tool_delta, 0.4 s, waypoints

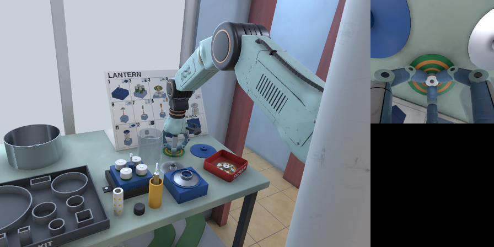R 5 499 836, 0 100 0, -87 0 -50, 17, tips 0 -17 132, 14 8 132, -14 8 132. Camera 503, 4 41 91, 99 -10 0

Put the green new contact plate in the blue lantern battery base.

R508514373499501499485t500503498i496498497m504497497
